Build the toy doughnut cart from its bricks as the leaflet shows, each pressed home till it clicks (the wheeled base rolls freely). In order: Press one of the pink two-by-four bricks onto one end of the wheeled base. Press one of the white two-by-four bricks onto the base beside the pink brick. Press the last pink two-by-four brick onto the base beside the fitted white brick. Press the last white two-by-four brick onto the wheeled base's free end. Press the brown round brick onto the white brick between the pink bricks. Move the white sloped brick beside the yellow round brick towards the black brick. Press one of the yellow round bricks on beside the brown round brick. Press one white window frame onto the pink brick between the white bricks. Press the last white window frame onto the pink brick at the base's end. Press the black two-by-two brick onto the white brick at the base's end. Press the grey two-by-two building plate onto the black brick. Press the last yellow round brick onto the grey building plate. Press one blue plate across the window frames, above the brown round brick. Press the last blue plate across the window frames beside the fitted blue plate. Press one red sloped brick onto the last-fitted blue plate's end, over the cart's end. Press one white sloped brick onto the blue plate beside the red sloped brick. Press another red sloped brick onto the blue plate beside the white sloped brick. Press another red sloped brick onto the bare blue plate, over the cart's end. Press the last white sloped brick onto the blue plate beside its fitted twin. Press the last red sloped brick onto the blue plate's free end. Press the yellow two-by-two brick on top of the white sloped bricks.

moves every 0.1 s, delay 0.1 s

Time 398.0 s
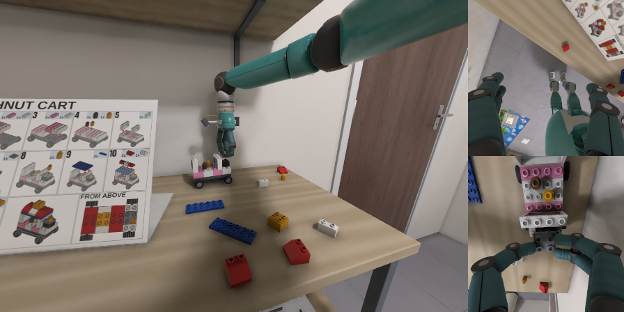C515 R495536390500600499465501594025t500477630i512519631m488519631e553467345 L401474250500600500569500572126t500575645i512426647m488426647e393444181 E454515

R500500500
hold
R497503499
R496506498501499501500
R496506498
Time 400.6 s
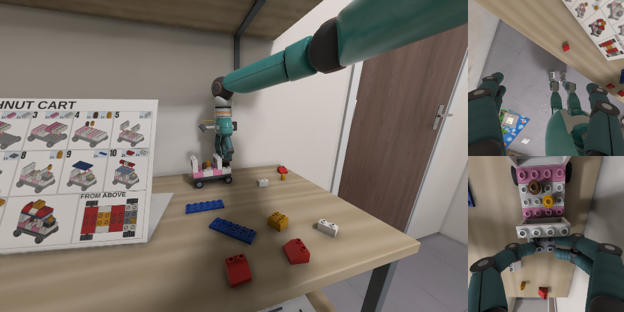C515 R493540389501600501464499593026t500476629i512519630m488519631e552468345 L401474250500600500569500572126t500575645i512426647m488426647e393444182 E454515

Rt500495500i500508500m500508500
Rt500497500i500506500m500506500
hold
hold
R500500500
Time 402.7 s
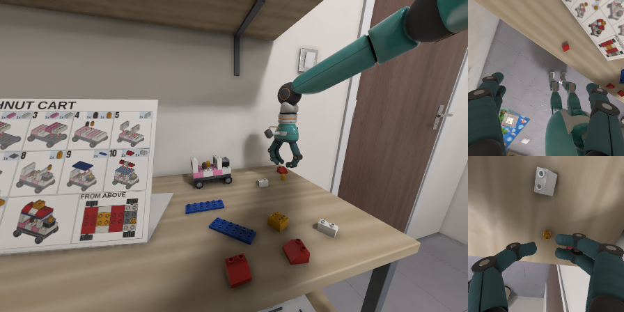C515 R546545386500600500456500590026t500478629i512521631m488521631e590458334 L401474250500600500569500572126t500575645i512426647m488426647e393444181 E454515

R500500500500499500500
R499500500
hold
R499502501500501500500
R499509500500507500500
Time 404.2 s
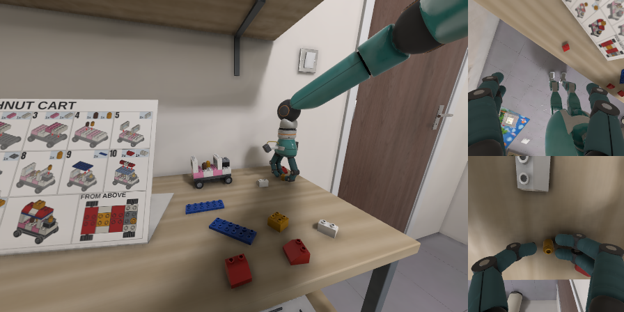C515 R545556386500600500469500595025t500478629i512521631m488521630e587462336 L401474250500600500569500572126t500575645i512426647m488426647e393444181 E454515

Ri500495499
Rt500503500i500495500m500495500
Ri500495500m500495500
Rt500503500m500495500
Rt500503500i500495500m500495500
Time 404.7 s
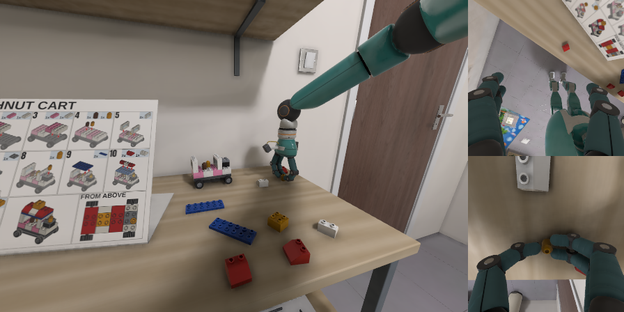C515 R545556386500600500469500595012t500484629i512513630m488513630e587462336 L401474250500600500569500572126t500575645i512426647m488426647e393444181 E454515

Rt500504500i500495500m500495500
Rt500499500i500495500m500501500
R500500500i500495500m500501499
Rt500501499i500500499m500498499
Rt500505498i500499498m500495498
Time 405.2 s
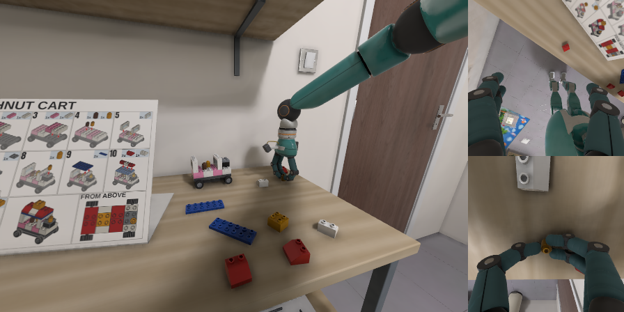C515 R546556386500600500469500595008t500484630i512507631m488512631e587462336 L401474250500600500569500572126t500575645i512426647m488426647e393444181 E454515

hold
Ri500498499
Rt500504498m500495497
Rm500494497
Ri500498499
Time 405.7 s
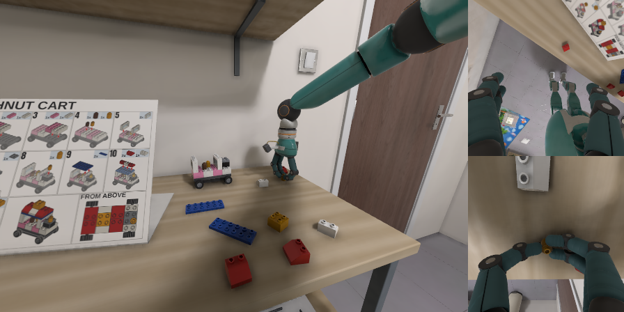C515 R546556386500600500469500595006t500487629i512508630m488511631e587462336 L401474250500600500569500572126t500575645i512426647m488426647e393444181 E454515

hold
hold
R500488500
R497475500
R481469501501500500500
R463470502501499499500
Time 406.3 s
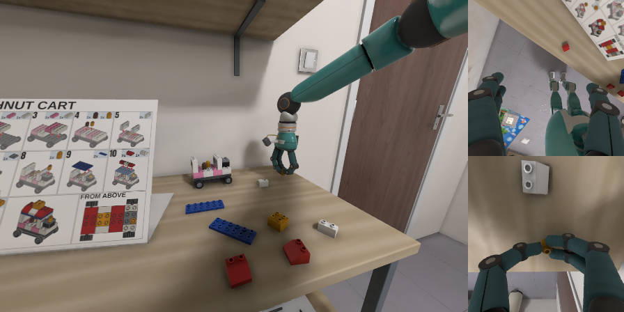C515 R544549386500600500469500595005t500487629i512507629m488511631e588460335 L401474250500600500569500572126t500575645i512426647m488426647e393444181 E454515

R450476502502498499500
R444480502503498499500
R442481501504498498500
R443482501504498498500e460503513
R445483502503499499500
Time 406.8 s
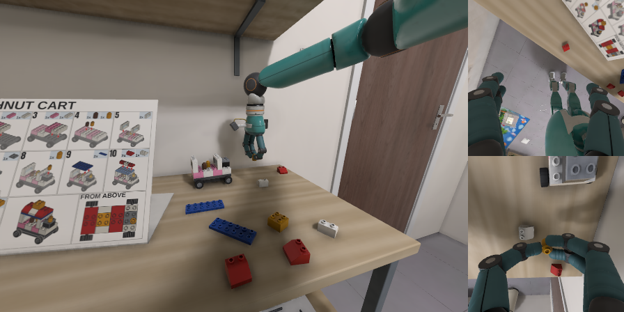C515 R516537386502600505466496594005t500487629i512507629m488511631e576462340 L401474250500600500569500572126t500575645i512426647m488426647e393444181 E454515

R448485502503499499500
R461494501
R473502500502499500500i500499500m500494496
R488504500
R497501500
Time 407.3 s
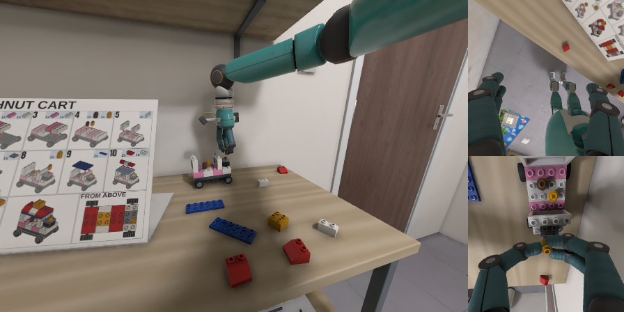C515 R494533387503600509464492593006t500487629i512507630m488511631e557464344 L401474250500600500569500572126t500575645i512426647m488426647e393444181 E454515

hold
hold
R501504499501500500500
R501507499
R501507500501500500500
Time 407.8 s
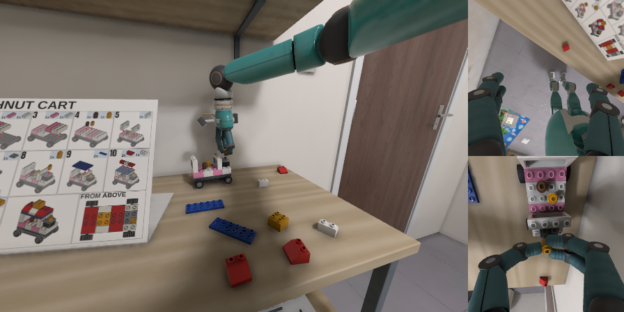C515 R494534387503599510464491593006t500487629i512507630m488511631e556464344 L401474250500600500569500572126t500575645i512426647m488426647e393444181 E454515

R501505500
R501504500
R500503500
hold
hold
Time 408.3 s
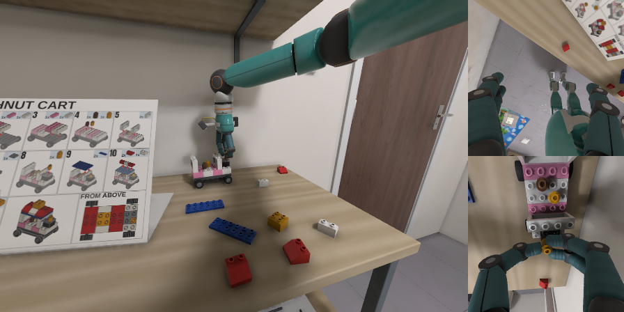C515 R495536387503599511464491593006t500487629i512507630m488511631e557465344 L401474250500600500569500572126t500575645i512426647m488426647e393444181 E454515

hold
R500503500
R500506500
Ri500499500m500493496
Rt500504498i500498500m500492496
Rt500505498
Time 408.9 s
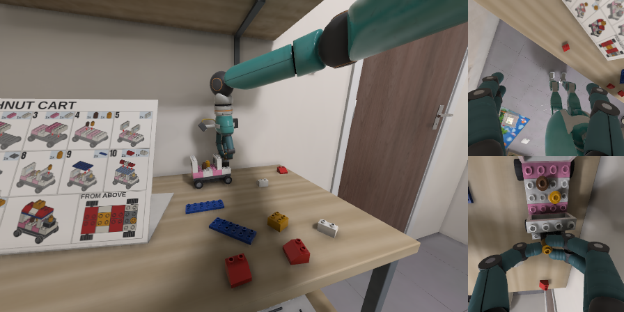C515 R495537387503599511464491593005t500487629i512507630m488511630e556466345 L401474250500600500569500572126t500575645i512426647m488426647e393444182 E454515

Rm500492495
hold
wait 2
R500500500t500504499m500494497
Rt500501500i500499500m500498499
Rt500499500i500501500m500501500
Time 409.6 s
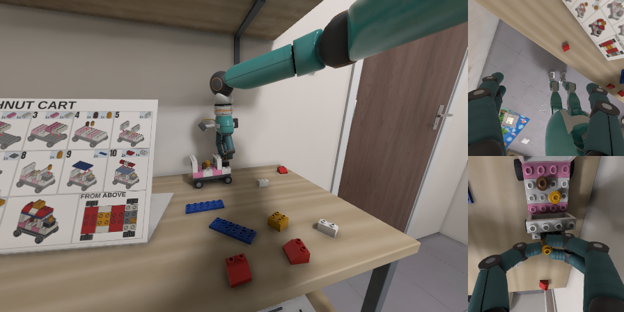C515 R495537387503599511464491593005t500487629i512507630m488511630e556466344 L401474250500600500569500572126t500575645i512426647m488426647e393444182 E454515

Rt500498500i500502500m500502500
Rt500496500i500504500m500503500
Rt500495501i500505500m500504500
Rt500495500i500510500m500506500
Rt500498500m500504500
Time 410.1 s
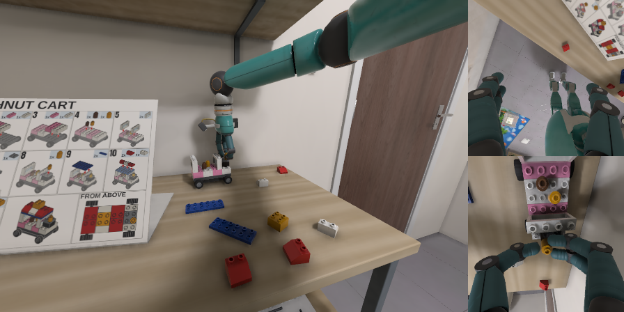C515 R495537387503599511464491593014t500482629i512511630m488515631e556466344 L401474250500600500569500572126t500575645i512426647m488426647e393444181 E454515

Ri500505501
hold
R500498500
R500487500
R500475499t500497500i500503500m500504500
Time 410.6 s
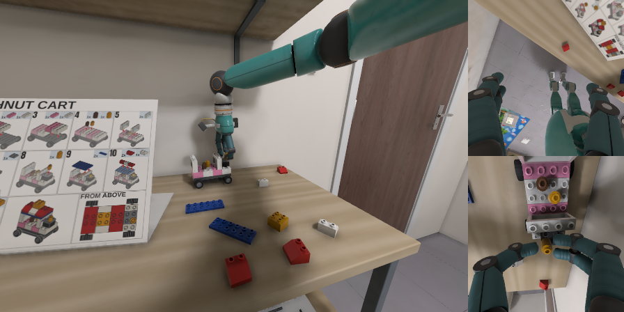C515 R495536387503599511464491593020t500481629i512518631m488518631e556465344 L401474250500600500569500572126t500575645i512426647m488426647e393444181 E454515

R499468491t500496500i500505500m500505500
R497470480499501500500i500504500m500504500
R494492465498502501500e507490498
R491517452497503501500
R489529446495504501500
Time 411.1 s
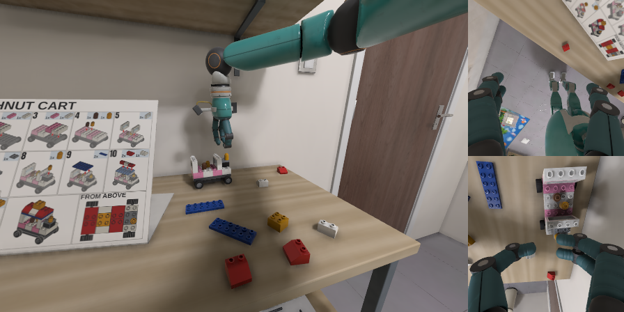C515 R493527375502600510466492594028t500477629i512522631m488522631e560460344 L401474250500600500569500572126t500575645i512426647m488426647e393445181 E454515

R488530446494504502500
R487526448495504502500
R486524452495503502500
R489522463496502501500
R493519477e491506501
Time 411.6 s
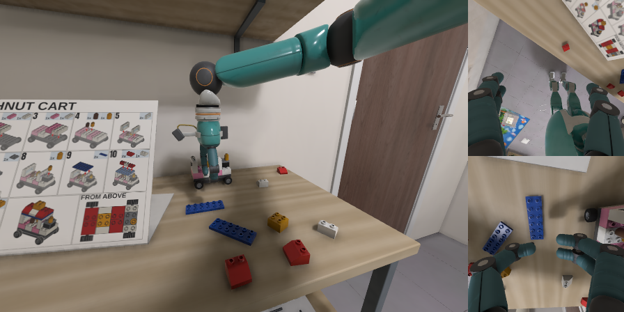C515 R486542347500600501472499596029t500477629i512522631m488522631e558465344 L401474250500600500569500572126t500575645i512426647m488426647e393444181 E454515

R497512490
R499503497
hold
hold
R500510501500501500500
R500519501
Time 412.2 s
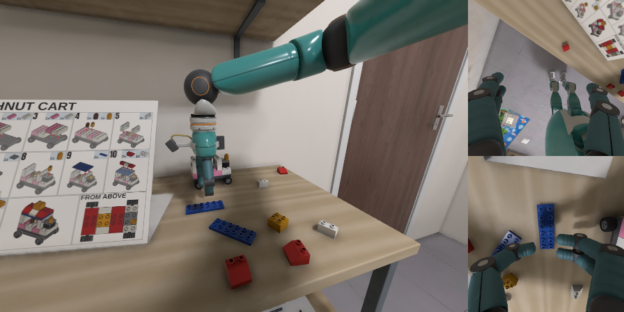C515 R485546343500600500473500596029t500477629i512522631m488522631e556467344 L401474250500600500569500572126t500575645i512426647m488426647e393444181 E454515

R500522500
R499520500
R500515500
R500510500
hold
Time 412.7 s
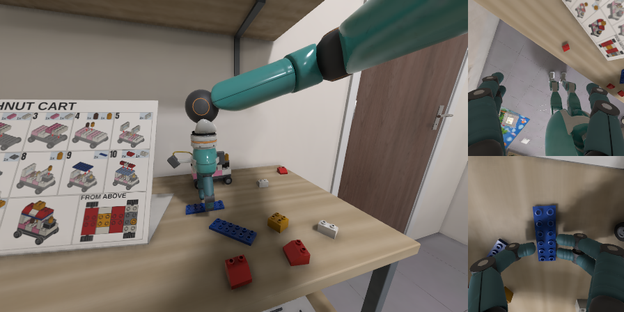C515 R484556344500600500474500596029t500477629i512522631m488522631e554472344 L401474250500600500569500572126t500575645i512426647m488426647e393444181 E454515

R500502500
R500500500t500505501i500495500m500495500
Rt500506501
Rt500505500i500495500m500495500
Rt500503500i500495500m500495500
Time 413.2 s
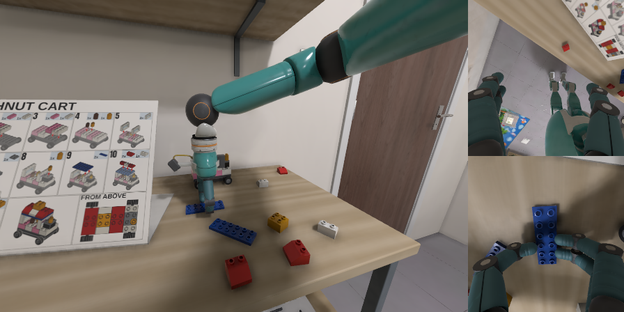C515 R484557343500600500474500596022t500480630i512519631m488519631e554473345 L401474250500600500569500572126t500575645i512426647m488426647e393444181 E454515

Rt500498500i500499500m500499500
Rt500501498i500497498m500498498
Rt500504496i500496497m500496497
Rt500508496i500493497m500493497
hold
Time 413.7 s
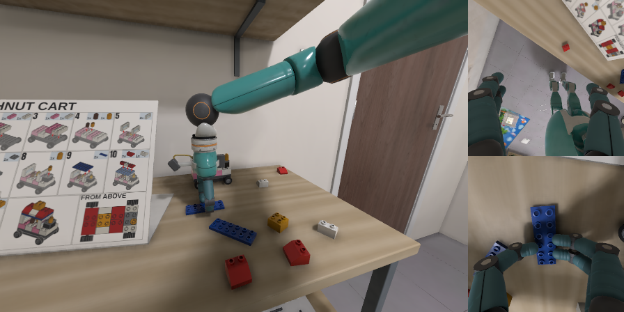C515 R484557343500600500474500596019t500481629i512517630m488517630e554473344 L401474250500600500569500572126t500575645i512426647m488426647e393444181 E454515

Rt500508496
hold
hold
R500487501
R501473504
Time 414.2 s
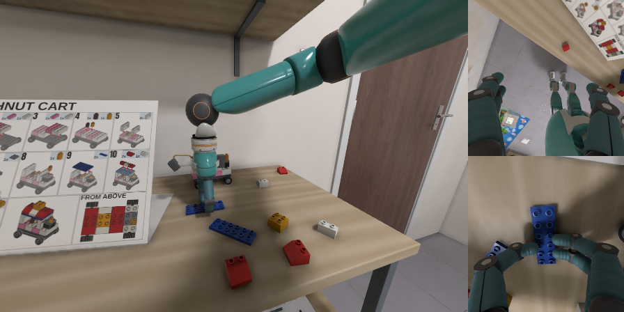C515 R485556343500600500474500596019t500481630i512516631m488517631e554473344 L401474250500600500569500572126t500575645i512426647m488426647e393444181 E454515

R503463516500499500500
R506459531499498499500
R503461544499497499500
R498467550498496499500
R491473553498496499500e479495501
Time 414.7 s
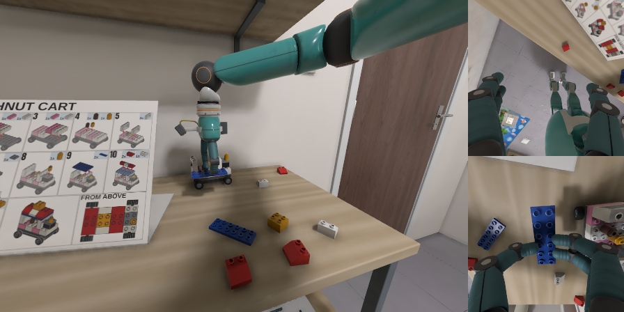C515 R486536358501600499470501595019t500481630i512516631m488517631e557465344 L401474250500600500569500572126t500575645i512426647m488426647e393444181 E454515

R486481550499496500500e470498501
R487492540
R491500527501499500500
R496504513501499499500
R499502505
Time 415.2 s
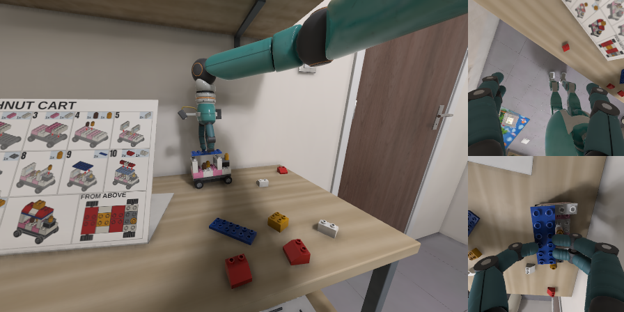C515 R480530379501600497466504594019t500481630i512516631m488517631e545465344 L401474250500600500569500572126t500575645i512426647m488426647e393444181 E454515

hold
hold
R500504499501500501500
R500507499501501502500
R501506499
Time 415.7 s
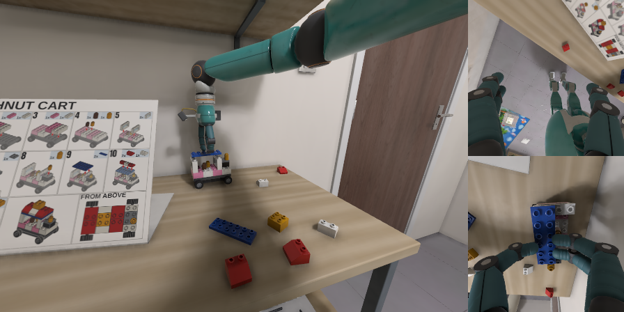C515 R480531380501600498465502594019t500481630i512516631m488517631e544466344 L401474250500600500569500572126t500575645i512426647m488426647e393444181 E454515

R501504500500500501500
R500504500
R500504500
hold
hold
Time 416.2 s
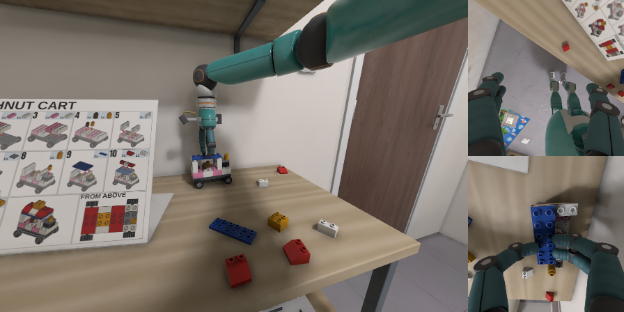C515 R480533380499600498465502594019t500481630i512516631m488517631e545467344 L401474250500600500569500572126t500575645i512426647m488426647e393444181 E454515

hold
hold
R500504500
R500507500
R500510500
R501511500
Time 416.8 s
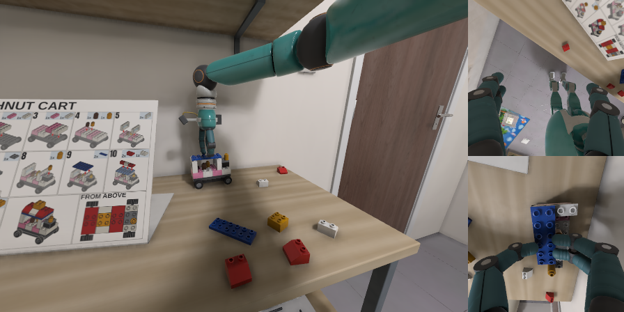C515 R480534380499600498466501594019t500480630i512516631m488517631e545467345 L401474250500600500569500572126t500575645i512426647m488426647e393444182 E454515

R501509500
hold
hold
hold
R502510501499500500500
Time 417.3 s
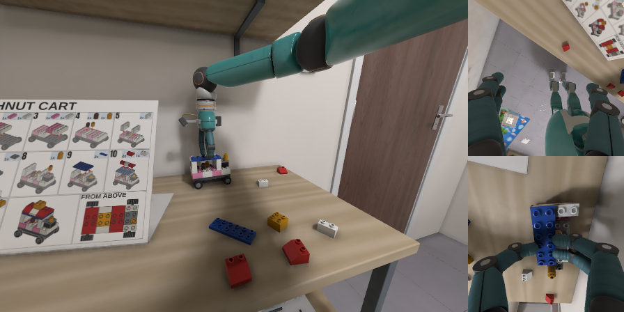C515 R480535380499600498466501594019t500480629i512516630m488517630e545468345 L401474250500600500569499572126t500575645i512426647m488426647e393444182 E454515

R502511501498500500500
hold
hold
hold
R502506500
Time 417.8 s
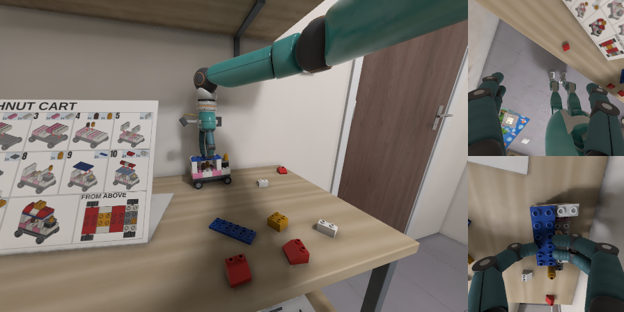C515 R480535380498600497466502594020t500480628i512516630m488516630e544468345 L401474250500600500569499572126t500575645i512426647m488426647e393444182 E454515

R502502500t500507498i500495498m500495499
R501501500t500502499i500498499m500498499
Rt500499500i500501500m500501500
Rt500497500i500502500m500502500
Rt500496500i500504500m500504500
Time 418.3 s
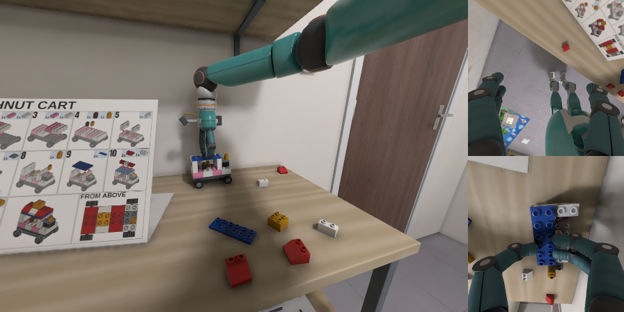C515 R480534380499600497466503594020t500480629i512516630m488517630e545468344 L401474250500600500569500572126t500575645i512426647m488426647e393444181 E454515

hold
hold
Ri500503500m500503500
hold
hold
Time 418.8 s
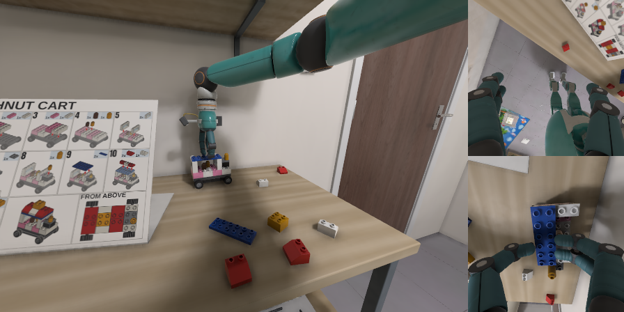C515 R480535380499600497465503594027t500476629i512520630m488520629e545468344 L401474250500600500569500572126t500575645i512426647m488426647e393444181 E454515

R500498500t500501500i500502500
R500488500i500501501m500501501
R500477498500499500500t500501501
R504471489500495500500t500500501
R508474478500489500500e519482499
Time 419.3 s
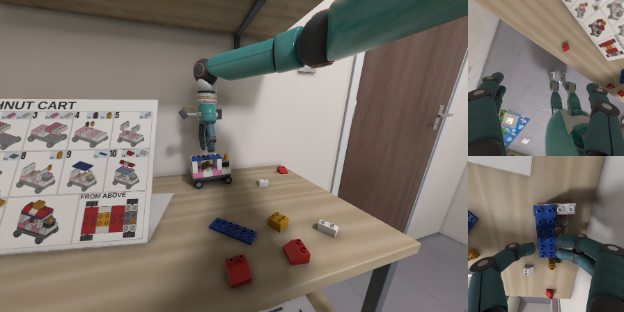C515 R481528379499600497464503593029t500477629i512522631m488522630e546466344 L401474250500600500569500572126t500575645i512426647m488426647e393444181 E454515

R511489470499479500500
R512505466499470501500
R512512468499466501500
R511511471500466501500
R510511473500466500500
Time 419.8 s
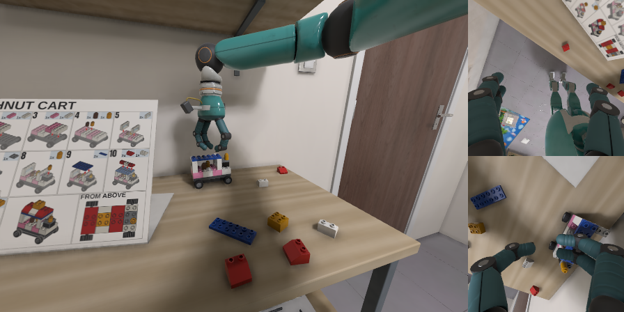C515 R487526362499600496424502565029t500476630i512522631m488522630e557461344 L401474250500600500569500572126t500575645i512426647m488426647e393444181 E454515

R510510474499466500500
R509510475499466501500e511497498
R509510476500466501500
R509509477500467501500
R509510476500467500500
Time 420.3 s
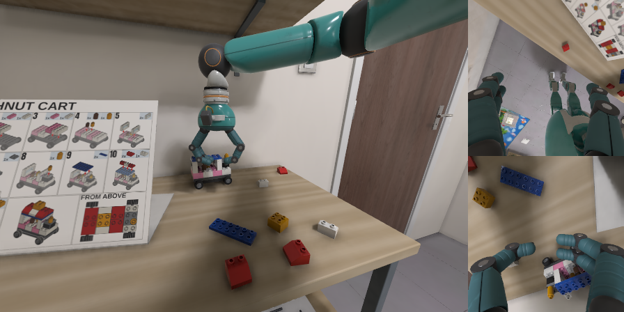C515 R492532348500600497400501506029t500476630i512522631m488522630e564461343 L401474250500600500569500572126t500575645i512426647m488426647e393444181 E454515

R509509475500466501500
R509509475500466501500
R510510474500466501500
R510511472500466501500
R511512470500466501500
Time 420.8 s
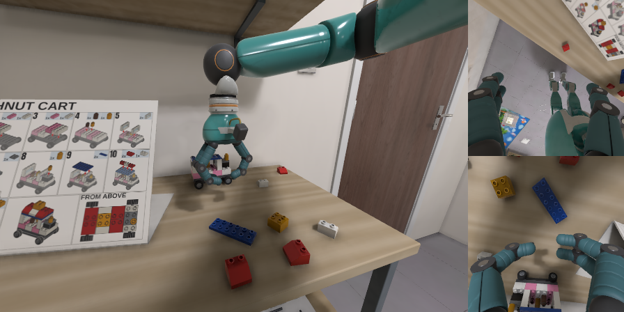C515 R497537335501600499416500445029t500476630i512522631m488522630e568462342 L401474250500600500569500572126t500575645i512426647m488426647e393444181 E454515

R511513469501467500500e503501500
R510516474501473501500
R507517480500481501500
R504511489499490500500
hold
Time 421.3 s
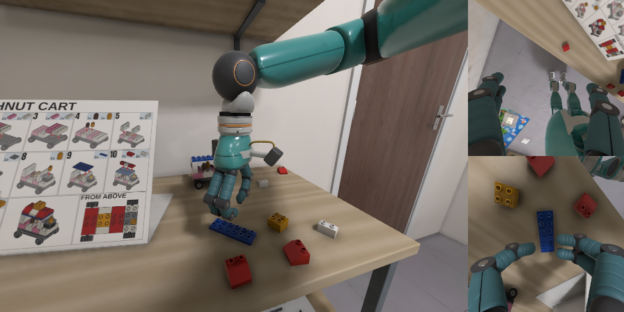C515 R502545321500600500452500412029t500476630i512522631m488522630e570465342 L401474250500600500569500572126t500575645i512426647m488426647e393444181 E454515

R500500500500500500500
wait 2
R501510501
R501520501
R501523500
R500520500
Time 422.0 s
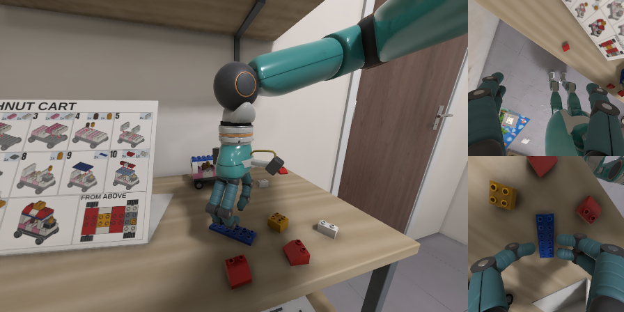C515 R502550321500600500453500412029t500476630i512522631m488522630e569467343 L401474250500600500569500572126t500575645i512426647m488426647e393444181 E454515

R500516500
R500510500
R500505500
hold
hold
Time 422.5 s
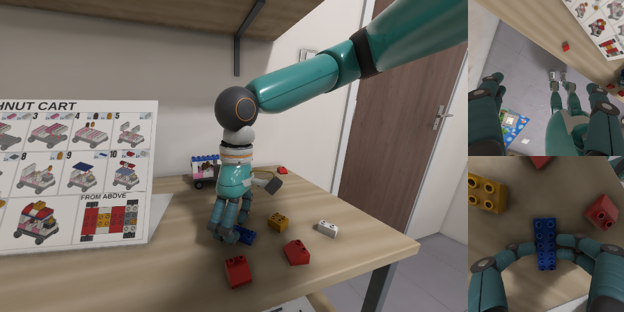C515 R502557321500600500453500412029t500476630i512522631m488522630e568472343 L401474250500600500569500572126t500575645i512426647m488426647e393444181 E454515

Rt500504500i500496500m500496500
Rt500505500i500495500m500495500
Rt500505500i500495500
Ri500495500m500495500
Rt500502500i500495500m500495500
Rt500499499i500499499m500499500
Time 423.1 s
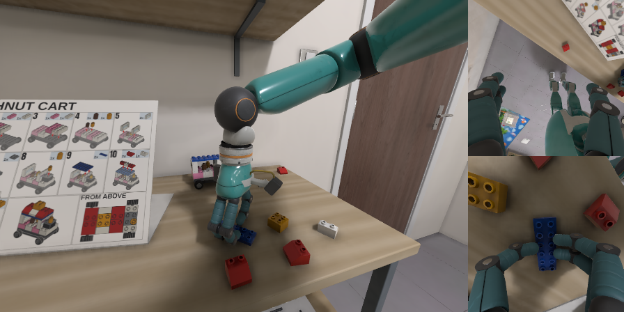C515 R502557321500600500453500412019t500481630i512517631m488517631e568472343 L401474250500600500569500572126t500575645i512426647m488426647e393444181 E454515

Rt500501498i500498498m500499499
Rt500504497i500497498m500497498
Rt500505497i500496498m500497498
Rt500506497i500495498m500495498
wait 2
R500489500
